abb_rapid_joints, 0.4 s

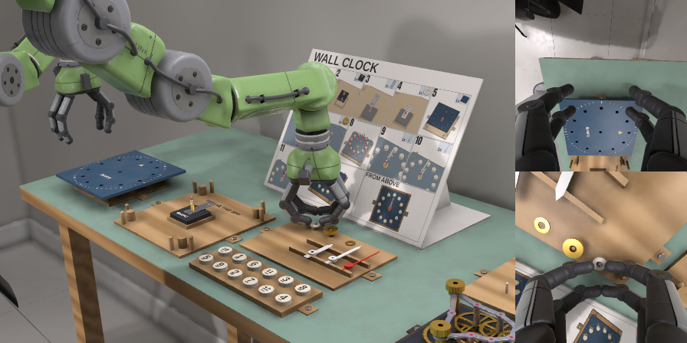R joints -5 22 15 45 152 96 30, 585 -146 7, 4 3 -100, -59 81 0, 12, tips 18 -16 130, 18 13 130, -18 7 128, -18 -7 128. L joints 34 18 -2 91 128 138 -86, 445 442 95, 0 0 -100, 100 0 0, 80, tips 18 48 147, 18 -48 147, -18 -48 147, -18 47 147. Torso joints 838. Base. Camera -297 -1075 588, 59 73 -35, 76 -65 -6
T_ROB_R: MoveAbsJ [-5.1,22.3,15.4,45.3,152.3,96.4,29.6], vmax, fine, tool0;
T_ROB_R: g_MoveTo 12.4;
T_ROB_R: Set_thumb [18.4,-15.8,130.3];
T_ROB_R: Set_index [18.4,12.5,130.5];
T_ROB_R: Set_middle [-18.4,6.6,128.0];
T_ROB_R: Set_ring [-18.4,-6.9,127.8];
T_ROB_L: MoveAbsJ [34.0,18.3,-1.5,91.3,127.8,138.0,-86.2], vmax, fine, tool0;
T_ROB_L: g_MoveTo 79.7;
T_ROB_L: Set_thumb [18.4,47.8,146.6];
T_ROB_L: Set_index [18.4,-47.9,146.8];
T_ROB_L: Set_middle [-18.4,-47.9,146.8];
T_ROB_L: Set_ring [-18.4,47.5,146.8];
Set_torso [838.0];
Set_base [0.0,0.0,0.0];

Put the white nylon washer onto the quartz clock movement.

T_ROB_R: MoveAbsJ [-6.6,16.1,23.3,52.1,147.0,107.7,26.1], vmax, fine, tool0;
T_ROB_R: g_MoveTo 0.0;
T_ROB_R: Set_thumb [18.4,-8.8,127.3];
T_ROB_R: Set_index [18.4,1.5,125.5];
T_ROB_R: Set_middle [-18.4,1.6,126.0];
T_ROB_R: Set_ring [-18.4,-2.6,126.8];
T_ROB_L: MoveAbsJ [34.0,18.2,-1.5,91.4,127.7,138.1,-86.3], vmax, fine, tool0;
T_ROB_L: g_MoveTo 80.1;
T_ROB_L: Set_thumb [18.4,47.8,146.5];
T_ROB_L: Set_index [18.4,-48.3,146.7];
T_ROB_L: Set_middle [-18.4,-48.3,146.7];
T_ROB_L: Set_ring [-18.4,47.8,146.8];
Set_base [0.2,-0.1,0.0];
